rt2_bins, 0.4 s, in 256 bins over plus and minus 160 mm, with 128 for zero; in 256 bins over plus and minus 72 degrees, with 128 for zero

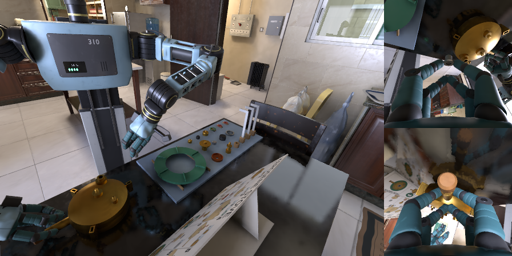R 495 -131 818, -5 78 -63, -88 -33 -34, 15, tips 18 -16 130, 19 15 130, -19 5 131, -19 -5 131. L 388 97 935, -16 -47 -87, 76 -62 20, 16, tips 19 17 131, 19 -15 131, -19 -6 131, -19 6 131. Base. Camera 892 78 1302, -78 37 -51, 40 92 5

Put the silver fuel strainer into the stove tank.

0 128 128 128 128 128 128 255 128 128 128 128 128 128 128 128 128 128 128 128 134 69 125 125 147 149 253 128 128 128 128 128 128 128 128 128 128 128 128 128 128 128
